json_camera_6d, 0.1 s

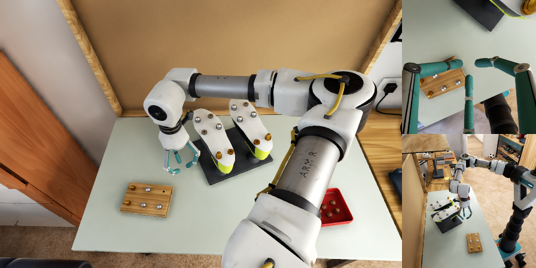R -64 104 785, 8 61 79, 46 68 -57, 25, tips 0 -19 199, 17 9 199, -16 10 199. Camera 852, -7 -61 -79
{"arm": {"position": [-0.064, 0.104, 0.785], "rotation": [0.886, -0.403, 0.228, 0.457, 0.681, -0.572], "gripper": 0.025, "thumb": [0.000, -0.019, 0.199], "index": [0.017, 0.009, 0.199], "middle": [-0.016, 0.010, 0.199]}}

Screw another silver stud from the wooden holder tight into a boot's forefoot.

{"arm": {"position": [-0.104, 0.163, 0.803], "rotation": [0.617, -0.645, 0.450, 0.784, 0.455, -0.423], "gripper": 0.025, "thumb": [0.000, -0.019, 0.199], "index": [0.017, 0.009, 0.199], "middle": [-0.016, 0.010, 0.199]}}
